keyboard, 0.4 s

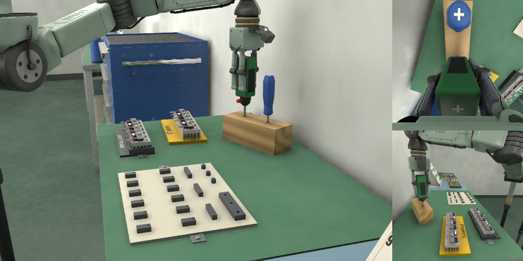R 133 204 1073, -1 100 0, -77 -1 -64, 42. Base. Camera 1130, 0 30 95, 100 1 0

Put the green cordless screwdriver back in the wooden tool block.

> f8 x8
